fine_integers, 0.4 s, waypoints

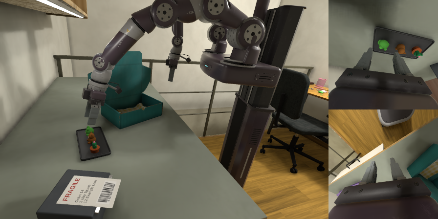R 295 -204 149, 6 0 -100, 6 100 0, 40. L 619 267 75, 24 15 -96, -52 86 1, 59. Base. Camera 347 888 413, -3 -92 -40, -100 -1 9
29457,-20351,14926,886,30754,12,3966,61909,26733,7477,-7688,27590,1228,5853,0,0,0

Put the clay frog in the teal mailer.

29459,-20353,14917,885,30754,28,3966,62196,26770,2382,-7513,27555,1141,5853,-9,2,-5
